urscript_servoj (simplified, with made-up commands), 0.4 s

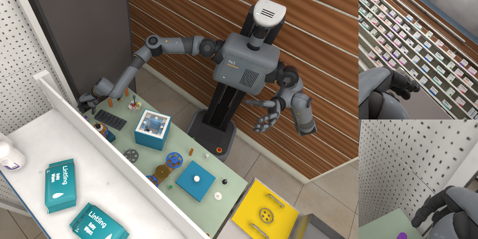R joints 32 80 -52 69 50 -53 98, 574 -703 82, 21 3 -98, 18 -98 1, 24, tips 17 18 124, 26 74 125, 6 44 75, -13 40 66. L joints 19 47 9 143 -142 52 -71, 485 81 480, 49 -87 -1, -85 -48 -21, 96, tips 17 13 122, 29 -106 123, 6 -107 125, -18 -107 121. Torso joints 545. Camera 1035 -55 1049, -56 -14 -82, -40 91 12
right: servoj([0.5627, 1.4046, -0.9000, 1.1977, 0.8808, -0.9270, 1.7130])
right: rq_move(190)
right: set_thumb([0.017, 0.018, 0.124])
right: set_index([0.026, 0.074, 0.125])
right: set_middle([0.006, 0.044, 0.075])
right: set_ring([-0.013, 0.040, 0.066])
left: servoj([0.3275, 0.8210, 0.1592, 2.4921, -2.4749, 0.9093, -1.2445])
left: rq_move(0)
left: set_thumb([0.017, 0.013, 0.122])
left: set_index([0.029, -0.106, 0.123])
left: set_middle([0.006, -0.107, 0.125])
left: set_ring([-0.018, -0.107, 0.121])
set_torso([0.545])

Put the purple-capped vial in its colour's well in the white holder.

right: servoj([0.6518, 1.2672, -0.9224, 1.0158, 0.8199, -1.0325, 1.8139])
left: servoj([0.3269, 0.8207, 0.1597, 2.4931, -2.4746, 0.9087, -1.2446])
